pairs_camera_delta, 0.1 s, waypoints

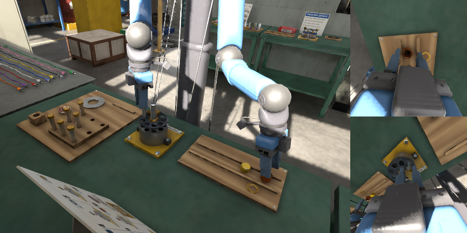R -117 -48 739, -5 84 54, -48 -50 72, 21. L 285 156 638, 12 92 38, -74 34 -58, 44. Base. Camera 516, 5 -83 -55

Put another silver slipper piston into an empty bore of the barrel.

R: position x=-2 y=+29 z=+19 rotation rx=-1.9 ry=-0.2 rz=-0.2 grip=-21 | L: position x=+0 y=-1 z=+0 rotation rx=+0.6 ry=-0.2 rz=+0.2 grip=+1 | base forward=+0 left=+0 turn_left=+0.0
